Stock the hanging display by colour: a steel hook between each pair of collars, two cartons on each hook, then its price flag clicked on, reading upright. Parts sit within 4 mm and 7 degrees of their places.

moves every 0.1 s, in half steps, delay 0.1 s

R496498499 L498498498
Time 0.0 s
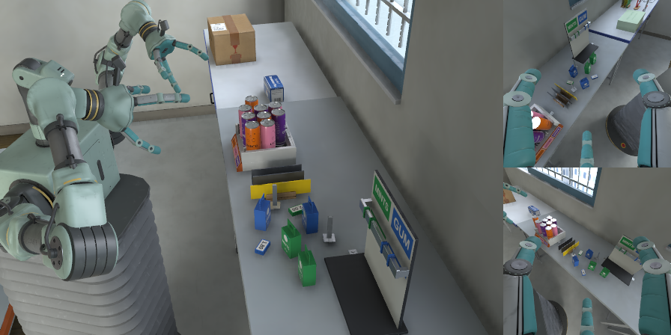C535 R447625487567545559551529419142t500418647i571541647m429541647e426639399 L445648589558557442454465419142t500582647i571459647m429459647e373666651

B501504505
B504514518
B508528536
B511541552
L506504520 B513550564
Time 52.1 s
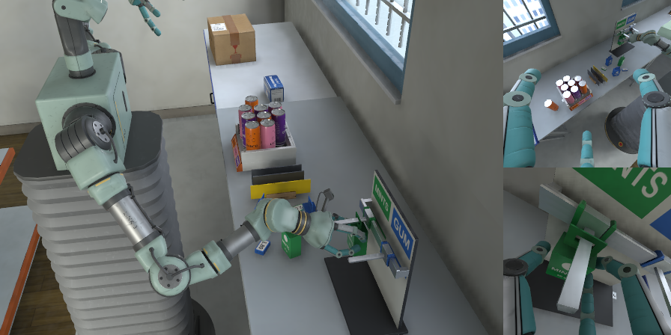C535 R559721484589545506508498400055t500431648i516510647m484510647e445711450 L428623649574558466485465408142t500582647i571459647m429459647e338641682

Rt500498500m497501499
Rt500497500i503501500
Rt500497500i503501500m497501500
Rt500497500i503501500m497502500
Rt500497500i502502500
Rt500496499i501501499
R497498497t500496499i501501499
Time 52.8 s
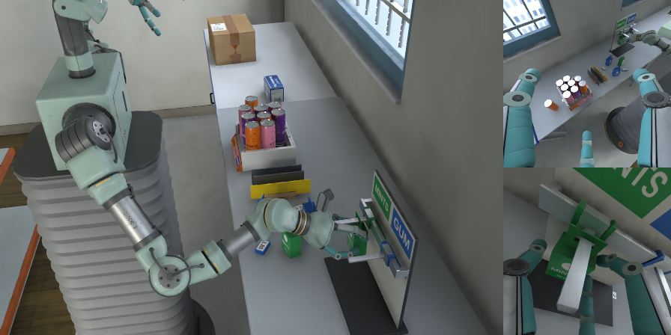C535 R559721484589545506508498400067t500425648i521512647m479512647e445711450 L428623649574558466485465408142t500582647i571459647m429459647e338641682

R485498493t500496499
R472498489
R454498487t500497499e469502473
R439498488
R419498486t500498500
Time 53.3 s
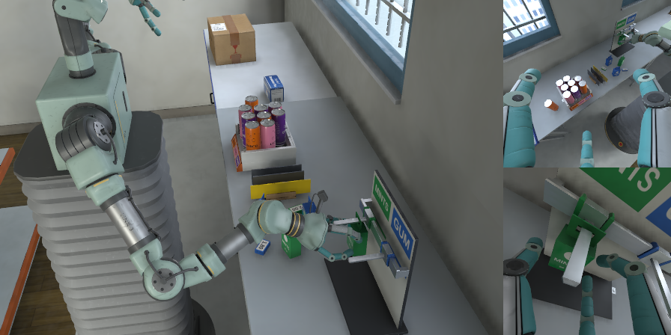C535 R553721482589545506508498400071t500420646i521512646m479513647e440712446 L428623649574558466485465408142t500582647i571459647m429459647e338641682

R401500486
R387498493499496504500t500498500e423500450
R382500506498492510500t500497499e430488447
R388506532495482523500t500497499
R398516559493472533500
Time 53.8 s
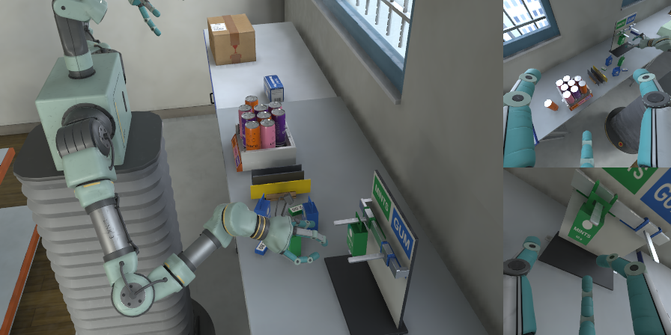C535 R528722482586550510513498401073t500416646i521512646m479513647e424711435 L427623649574557466485465408142t500582647i571459647m429459647e339641682

R407522577491466541500
R412526583491464541500
R423528577494466538500
R442532567495470532500
R474536550498480520500
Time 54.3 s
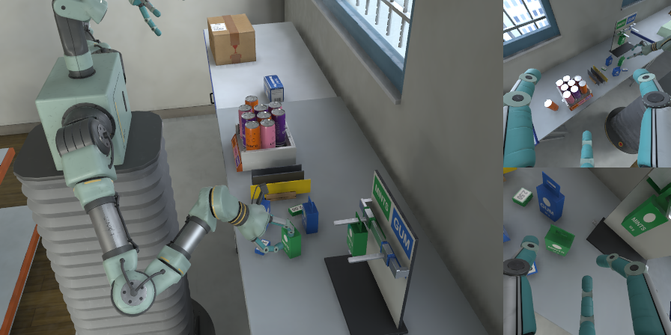C535 R510728500564573525537499407074t500415645i521512646m479513647e429707433 L428623649574558466485465408142t500582647i571459647m429459647e339641682

R503538531
R515528516
hold
hold
hold
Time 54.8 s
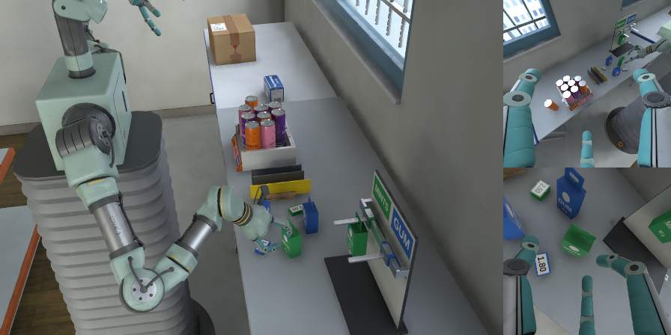C535 R511734504560575527542500409074t500415645i521512646m479513647e431709437 L428623649574558466485465408142t500582647i571459647m429459647e339641682

hold
R519524506
R538552515
R549564519
R541554518
R530538513
R518528510
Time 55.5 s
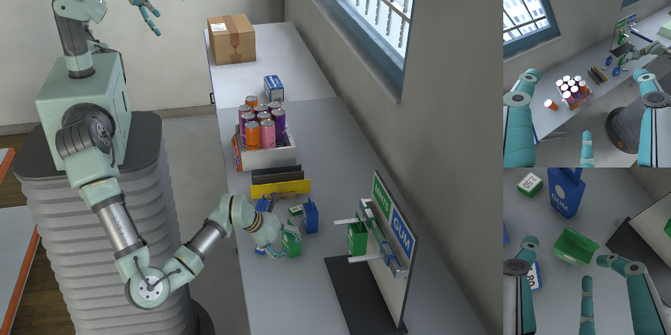C535 R519745508560576527542500409074t500415645i521512646m479513647e433715445 L428623649574558466485465408142t500582647i571459647m429459647e339641682

R511514507
R505508505
hold
R500500502
hold
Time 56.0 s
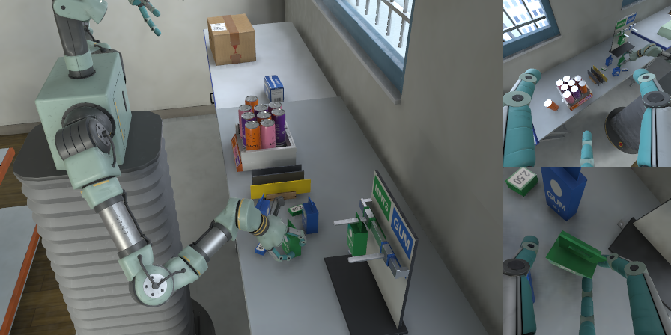C535 R521748509560575527541500409074t500415645i521512646m479513647e434716447 L427623649574557466485465408142t500582647i571459647m429459647e339641682

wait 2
Rt500503501i497499501m502498501
Rt500509503
Rt500509503
Rt500508503i498498501m503499501
Rt500506501i498498500m503499500
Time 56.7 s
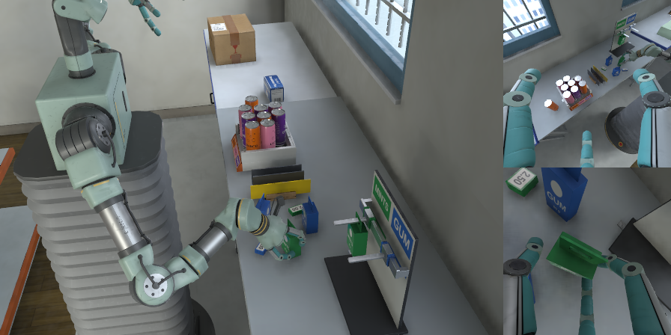C535 R521748509560575527541500409065t500423648i519511647m480511648e434716447 L428623649574558466485465408142t500582647i571459647m429459647e339641682

Rt500505501
Ri497498501m503498500
Rt500504501i497499501m503498500
Rt500504500i497498500m503498500
Ri495497498m504498499
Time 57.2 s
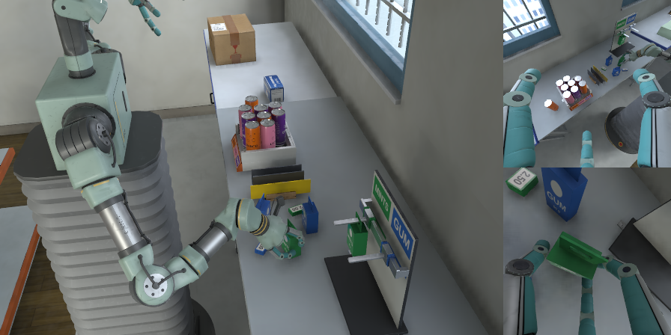C535 R521748509560575527541500409053t500431650i515509649m485509648e434716447 L428623649574558466485465408142t500582647i571459647m429459647e339641682

Rt500503500i495497498m504498499
Rt500504500m504498499
Rt500505500m503498499
Rt500505500i497498499
Rt500506500i496497499
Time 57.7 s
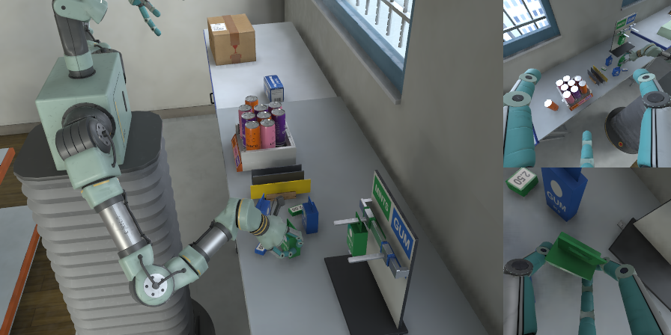C535 R521748509560575527541500409044t500436649i511507647m489507647e434716447 L428623649574558466485465408142t500582647i571459647m429459647e339641682

Rt500507500m503498499
Rt500508500m503497498
Rt500509500i497496498m504496498
R498496498t500510500i497495497m504495497
R498476498
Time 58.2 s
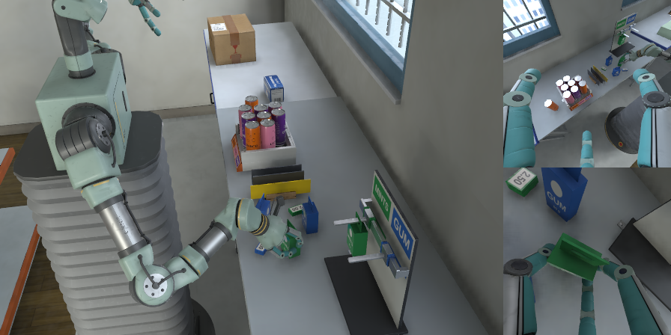C535 R521748509560575527541500409041t500441649i511507647m489507647e434716447 L428623649574558466485465408142t500582647i571459647m429459647e339641682

R499450494
R508426475500506500500
R515420450500514500500
R525424424498522502500
R529432410498528500500
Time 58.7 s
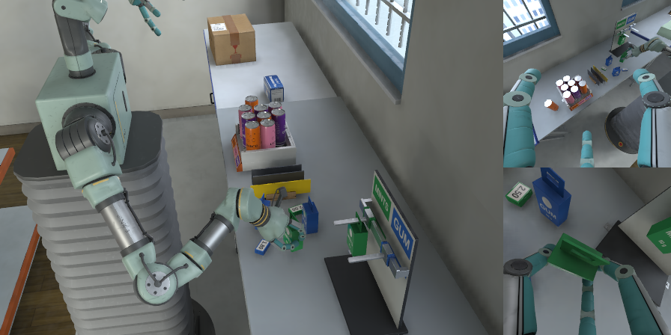C535 R523734502561576523535500406040t500441649i511507647m490507647e438710443 L428623649574558466485465408142t500582647i571459647m429459647e339641682

R532438403498530500500
R532442403498530500500
R541450417498526500500
R549460437498520498500
R553478467498512498500
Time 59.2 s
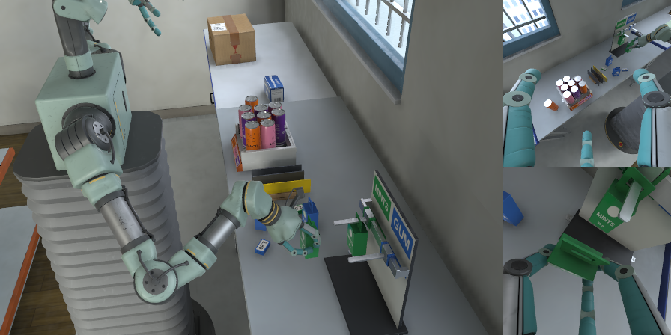C535 R532723483565576508515498401040t500441649i511507647m490507647e442702438 L428623649574558466485465408142t500582647i571459647m429459647e339641682

R552490487
R535496500
R516498502
hold
hold
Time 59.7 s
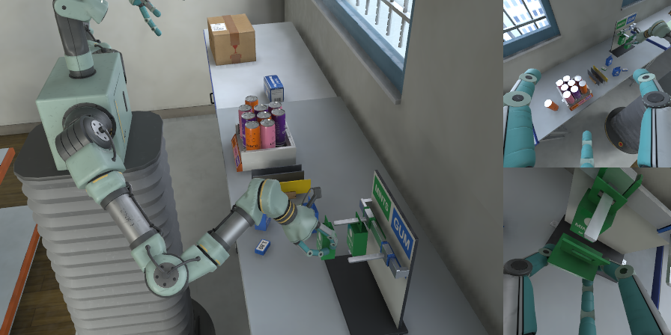C535 R540722481565575506513497401040t500441649i511507647m490507647e446702441 L428623649574558466485465408142t500582647i571459647m429459647e338641682

hold
R508496500
R518496500
R528496502
R532496503
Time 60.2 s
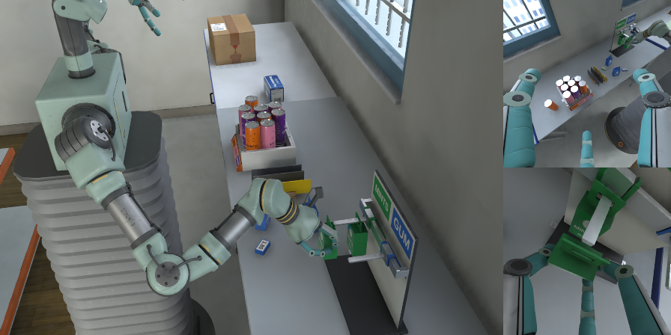C535 R543722481566575506512497401040t500441649i511507647m490507647e448702442 L428623649574558466485465408142t500582647i571459647m429459647e339641682

R534496504
R534496504
R528496502
R520498501
R510500500
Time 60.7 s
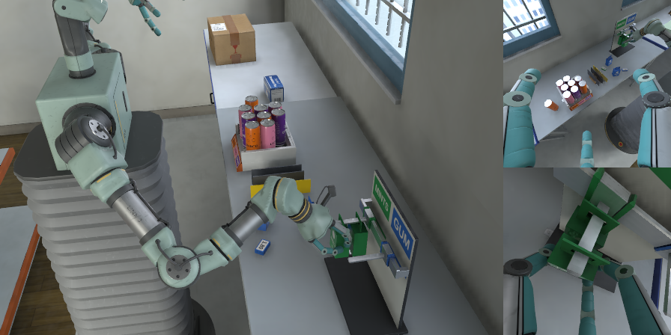C535 R550722482566575506513497401040t500441649i511507647m490507647e453701447 L428623649574558466485465408142t500582647i571459647m429459647e338641682

hold
hold
R498498498
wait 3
Rt500491499i503501500m497501500
hold
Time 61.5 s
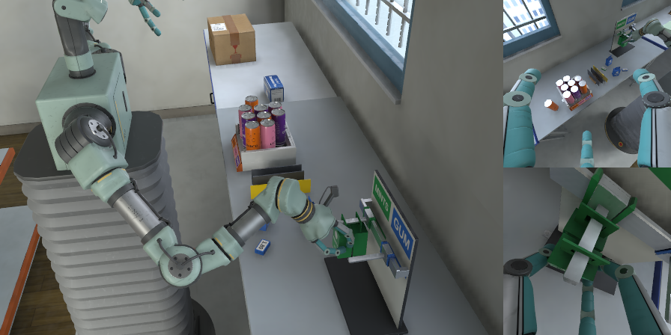C535 R551722482566575506513497401042t500440649i511508647m489507647e454701447 L428623649574558466485465408142t500582647i571459647m429459647e338641682

Rt500491499
Rt500493499i502502500m498502500
Rt500496500i503501500m497501500
hold
Rt500498500i503501500m497501500
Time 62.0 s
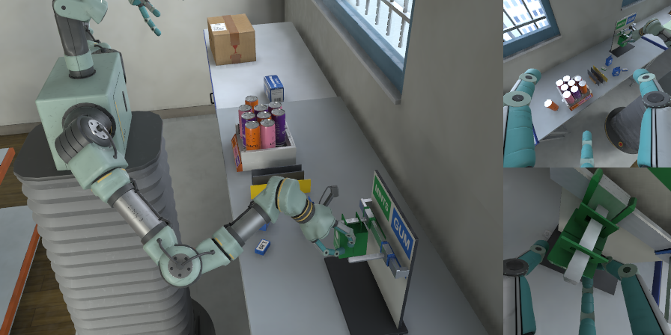C535 R551722482566575506513497401055t500428648i515509647m485509647e454701447 L428623649574558466485465408142t500582647i571459647m429459647e338641682

Rt500497500i503501500m497501500
hold
Rt500497500i503501500m497501500
Rt500497500i503502500m497502500
Rt500497500m497502500
Rt500496499i503502500m497502500
R497498497t500495499i502501500
R485498493t500495499
R472498489t500496499
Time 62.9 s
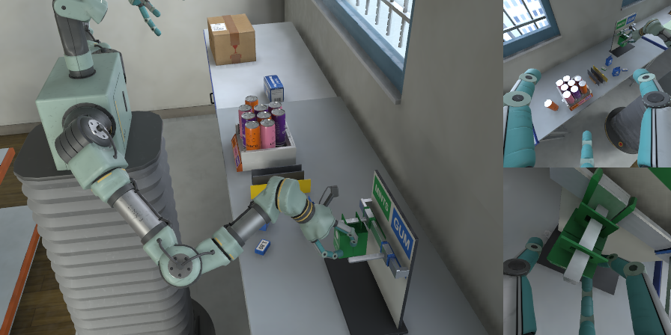C535 R550722482566575506513497401071t500418647i521512647m479512647e453701447 L428623649574558466485465408142t500582647i571459647m429459647e338641682

R456498488t500497499e472498469
R441498491t500498499
R423498497503500497500
R413498511507500489500
R425500549514500474500
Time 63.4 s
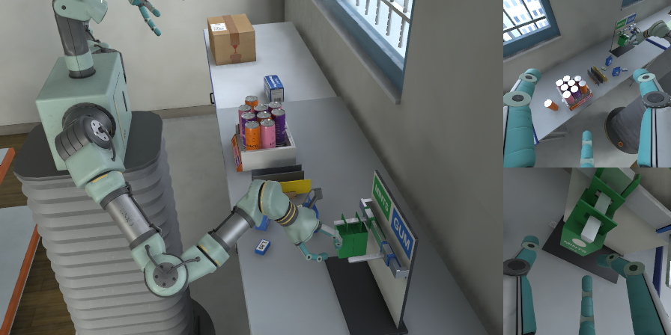C535 R537722481567573507512498401073t500415646i521512647m479512647e443702438 L428623649574558466485465408142t500582647i571459647m429459647e338641682

R447504589519498461500
R461510616523498454500
R466512622520498455500e430612599
R462514621515498462500e430606611
R457518615509498469500e436590613
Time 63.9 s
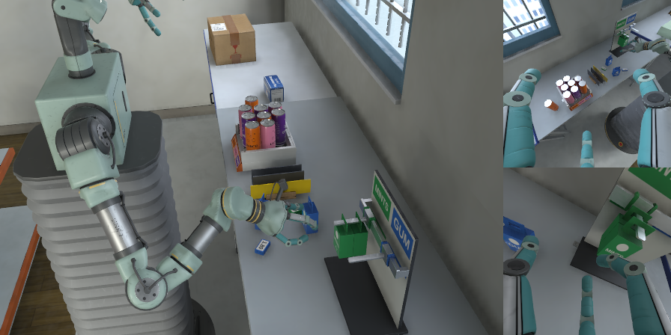C535 R527724505586548517515509402073t500415646i522512647m479512647e428723452 L428623649574558466485465408142t500582647i571459647m429459647e339641682

R450520612501498478500e446568601
R445526607495498487500e456552595
R448530593486498499500e474538586
R460536575482498508500e489524575
R489536549485498511500
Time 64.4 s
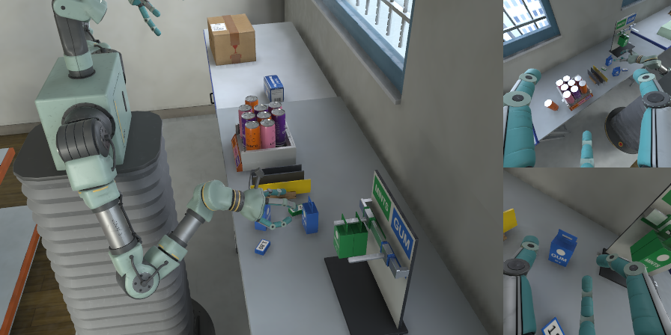C535 R517730528589542517517503402073t500415645i522512647m479512647e419734473 L427623649574557466485465408142t500582647i571459647m429459647e339641682

R517534526
R523522507
R512510501
hold
hold
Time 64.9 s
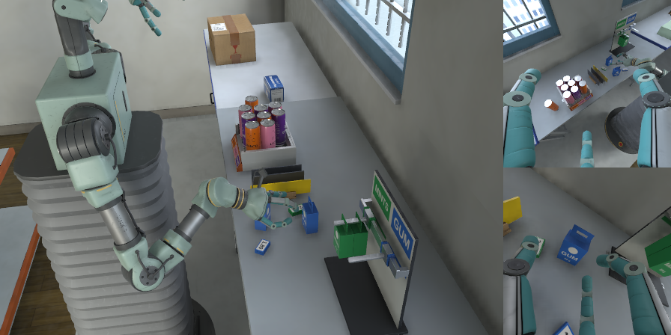C535 R519735531588545516518500402073t500415645i522512647m479512647e421734477 L428623649574558466485465408142t500582647i571459647m429459647e339641682

hold
R507518497
R519536498
R539544501e521494497
R552536506
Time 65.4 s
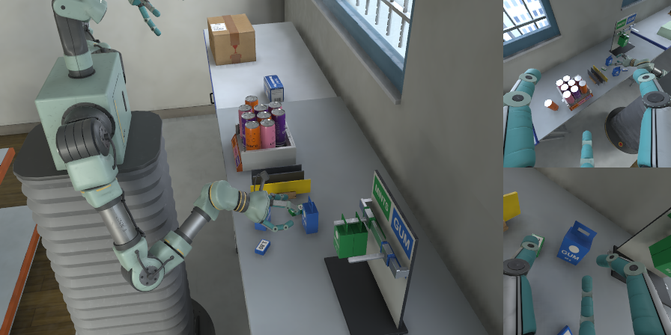C535 R522740532588546516518500402073t500415645i522512647m479512647e422734477 L427623649574557466485465408142t500582647i571459647m429459647e339641682

R558528507
R552526508
R541520507
R531514507
R519508506
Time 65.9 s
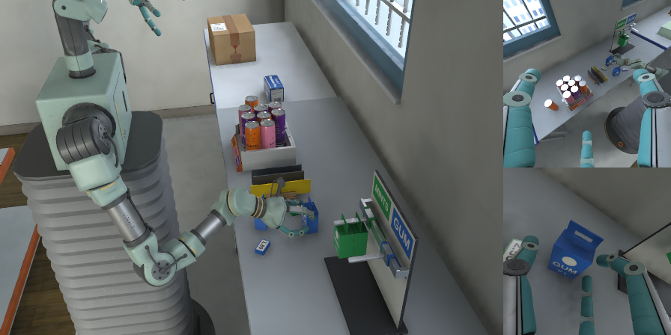C535 R534746534588546516518500402073t500415645i522512647m479512647e429732480 L428623649574558466485465408142t500582647i571459647m429459647e339641682

R509504504
hold
R500500500
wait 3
Rt500500499i497499500m503499500
Rt500509503
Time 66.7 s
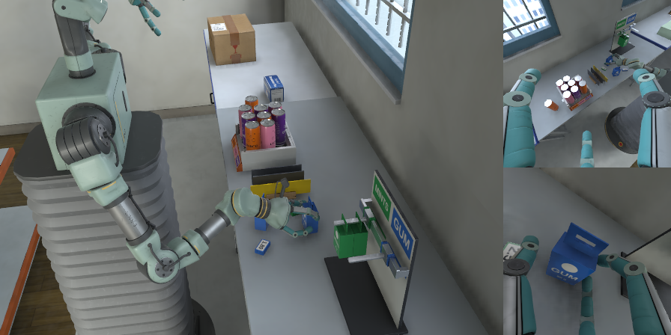C535 R535747535588545516518500402073t500415645i521512647m479512647e430732481 L428623649574558466485465408142t500582647i571459647m429459647e339641682

Rt500510504m502498501
Rt500510503i498498500m502498500
Rt500507502i498498501m502498501
Ri498498501m503499501
Rt500505500i497499500m503499500
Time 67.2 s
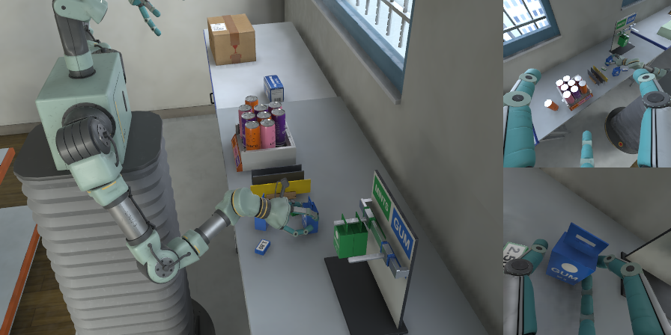C535 R535747535588545516518500402059t500428649i518510648m482510648e430732481 L428623649574558466485465408142t500582647i571459647m429459647e339641682

Rt500504500i497499500m503499500
Rt500504500i497498500m503498500
Rt500505500i497498500m503498500
Rt500505500i497498499m504498499
Rt500505500i496498499m504497499
Rt500505500i496498499
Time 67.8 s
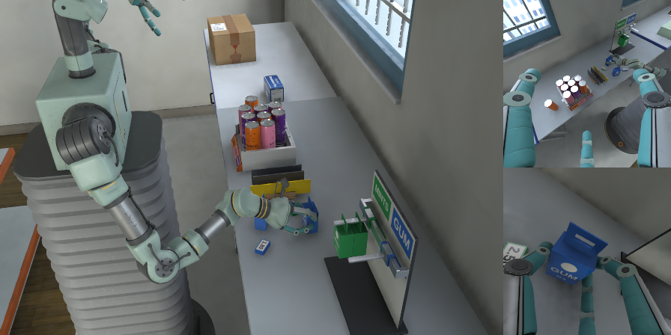C535 R535747535588545516518500402047t500436649i513508647m487508648e430732481 L428623649574558466485465408142t500582647i571459647m429459647e339641682

Rt500506500m504497498
Rt500507500i497497499m505496497
Rt500509500i496496498
Rt500510500i496495498m505495497
Rt500511500m504494497
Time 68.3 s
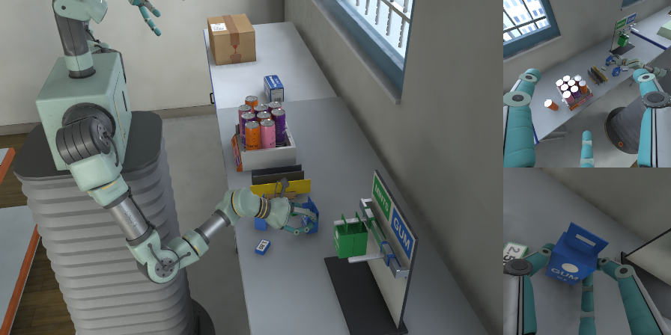C535 R535747535588545516518500402041t500441649i511507647m489508647e430732481 L428623649574558466485465408142t500582647i571459647m429459647e339641682

R498494498t500511500i496494497m503493497e506496493
R497472495
R496444491502502500500
R488424460506504508500
R477420427513508517500e509488461
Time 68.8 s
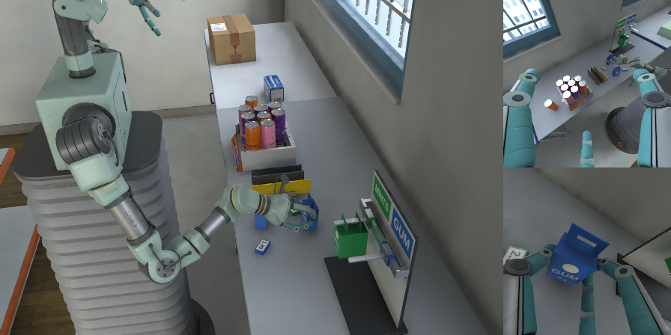C535 R535740533587546515517501401041t500442649i511507647m489508647e432731480 L428623649574558466485465408142t500582647i571459647m429459647e339641682

R471430393515512524500e505482440
R470440380517512526500e503480431
R473452373515512524500e500476426
R476456370514510520500e498470418
R482460369509510514500e492464410
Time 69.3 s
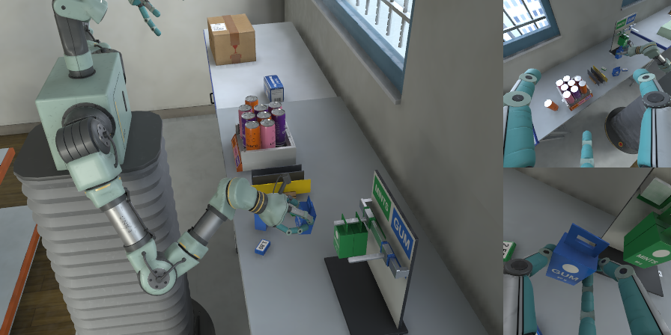C535 R529728507579560514507515401041t500442649i511507647m489508647e432727464 L428623649574557466485465408142t500582647i571459647m429459647e339641682

R487464368508508512500
R493468367503506507500
R499472367500504502500
R506478366495502493500
R514484368492500488500
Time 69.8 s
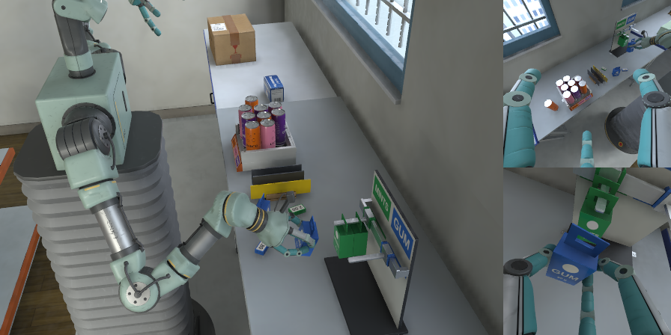C535 R528721478577563512502517401041t500442649i511507647m489508647e426717443 L428623649574557466485465408142t500582647i571459647m429459647e339641682

R522490368486496478500
R533496372482494471500
R544502387478494468500
R555506410480494471500
R561504448486496478500
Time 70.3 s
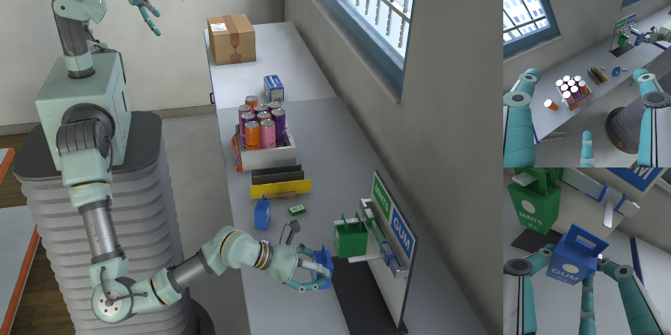C535 R536721451587548509508503400041t500442649i511507647m489508647e419711433 L427623649574558466485465408142t500582647i571459647m429459647e339641682

R560502481
R541498501
hold
hold
hold
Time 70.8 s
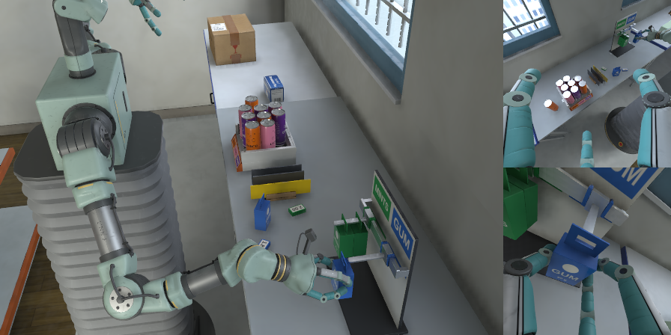C535 R545721449589544508509500400041t500442649i511507647m489508647e424711435 L428623649574558466485465408142t500582647i571459647m429459647e339641682

R496498499
hold
hold
hold
R500500500
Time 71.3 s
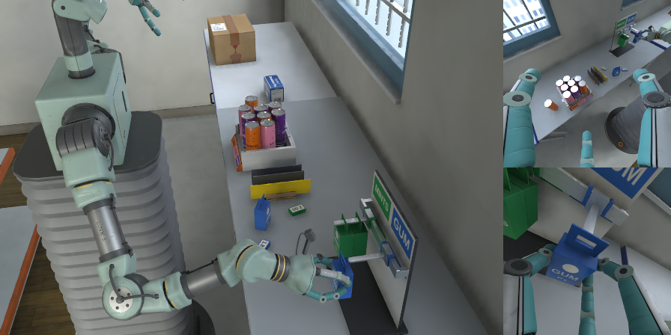C535 R545721449589544508509500400041t500442649i511507647m489508647e424711435 L428623649574558466485465408142t500582647i571459647m429459647e339641682

hold
R498498500
hold
hold
R504494501
R512492503498498500500
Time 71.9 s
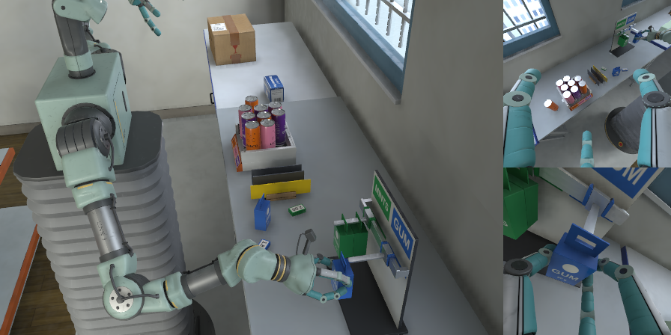C535 R545721449589544508509500400041t500442649i510507647m489508647e424711436 L428623649574558466485465408142t500582647i571459647m429459647e339641682

R528492504
R540494505
R554496508
R561496510
R564494508
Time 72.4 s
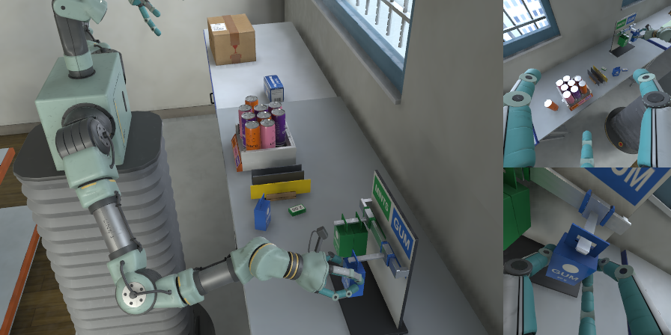C535 R555721450589544509510499401041t500442649i511507647m489508647e434710439 L428623649574558466485465408142t500582647i571459647m429459647e339641682

R558494507
R542496505
R524498503
R510500500
R502500500
